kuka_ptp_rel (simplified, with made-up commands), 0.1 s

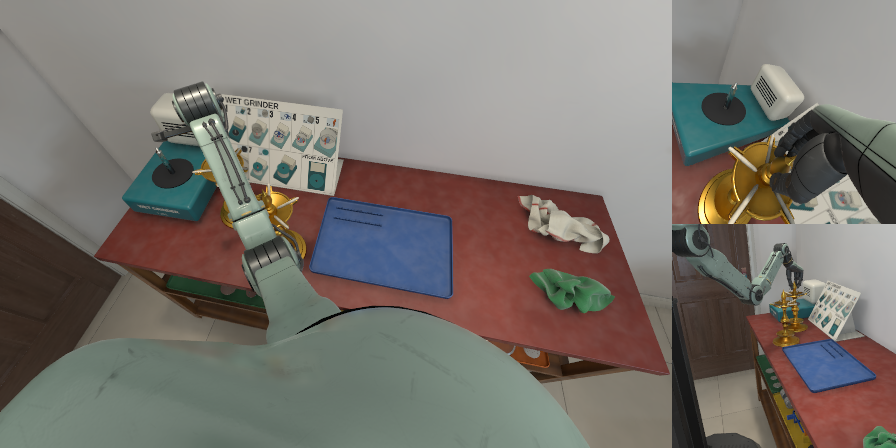R joints -57 43 86 -4 -90 6, 471 612 279, 1 2 -100, 64 76 3, 22, tips 19 35 148, 30 77 150, 8 76 149, -14 51 67. Torso joints 657. Base. Head 28 57. Camera 92 33 844, 48 26 -84, 47 -88 0

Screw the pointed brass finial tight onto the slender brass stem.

PTP_REL {A1 -1.62, A2 0.53, A3 -1.10, A4 -5.56, A5 -1.27, A6 7.57}
GRIP(7.3)
